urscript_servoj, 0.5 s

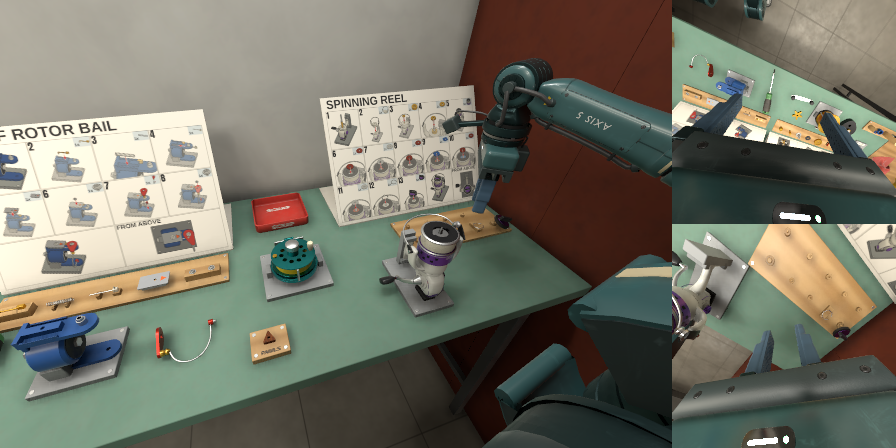R joints 92 87 -80 97 -89 102 -31, 376 -507 138, 0 -1 -100, 65 -76 0, 31. L joints -9 132 29 91 133 -102 20, 379 365 354, 0 0 -100, 0 100 0, 110. Torso joints 304. Base. Head -29 38. Camera 105 -42 445, 69 -38 -62, -48 -88 0
servoj([1.5971, 1.5250, -1.3893, 1.6979, -1.5481, 1.7791, -0.5354]) # right
rq_move(183) # right
servoj([-0.1572, 2.3007, 0.5064, 1.5965, 2.3162, -1.7746, 0.3575]) # left
rq_move(0) # left
set_torso([0.304])
set_base([0.000, 0.000, 0.0000])
set_head([-0.5039, 0.6669])

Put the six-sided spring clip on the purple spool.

servoj([1.4393, 1.4654, -1.4531, 1.3675, -1.5797, 1.5505, -0.0353]) # right
